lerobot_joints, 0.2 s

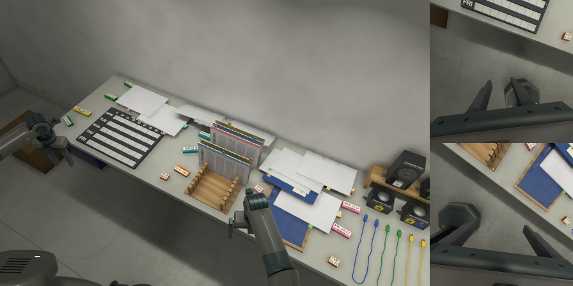R joints 28 113 -26 116 110 -85 14, 358 -585 266, 0 0 -100, 0 -100 0, 128. L joints 101 38 -84 87 -82 103 -129, 656 244 288, 0 0 -100, 0 -100 0, 54. Torso joints 658. Base. Camera -93 -451 1387, 63 1 -77, 3 -100 2
{"right_j1.pos": 28.4, "right_j2.pos": 113.1, "right_j3.pos": -26.3, "right_j4.pos": 115.8, "right_j5.pos": 109.9, "right_j6.pos": -84.9, "right_j7.pos": 14.2, "right_grip.pos": 100, "left_j1.pos": 101.2, "left_j2.pos": 37.6, "left_j3.pos": -84.0, "left_j4.pos": 86.9, "left_j5.pos": -81.7, "left_j6.pos": 103.2, "left_j7.pos": -129.2, "left_grip.pos": 42, "t1.pos": 658.3, "forward.pos": 0.0, "left.pos": 0.0, "turn_left.pos": 0.0}

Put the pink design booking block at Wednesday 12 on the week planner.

{"right_j1.pos": 28.2, "right_j2.pos": 112.9, "right_j3.pos": -26.2, "right_j4.pos": 115.5, "right_j5.pos": 109.9, "right_j6.pos": -84.9, "right_j7.pos": 14.0, "right_grip.pos": 100, "left_j1.pos": 101.2, "left_j2.pos": 37.4, "left_j3.pos": -84.1, "left_j4.pos": 86.8, "left_j5.pos": -81.7, "left_j6.pos": 103.3, "left_j7.pos": -129.2, "left_grip.pos": 42, "t1.pos": 658.3, "forward.pos": 8.2, "left.pos": -16.3, "turn_left.pos": -0.7}
